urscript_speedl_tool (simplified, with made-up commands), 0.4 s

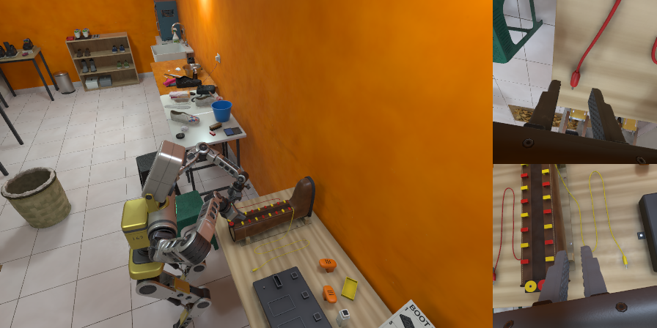R -37 987 871, 56 79 27, 44 0 -90, 16. L -124 1234 1189, -42 90 -15, 33 0 -94, 34. Base. Camera 1286, -1 61 79, 100 1 0

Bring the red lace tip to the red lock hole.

right: speedl(in_tool([0.000, 0.000, 0.000, 0.00, 0.00, 0.00]), a=5)
right: rq_move(218)
left: speedl(in_tool([0.003, 0.003, 0.081, -0.01, -0.12, -0.05]), a=5)
left: rq_move(175)
set_base([0.000, 0.000, 0.000])
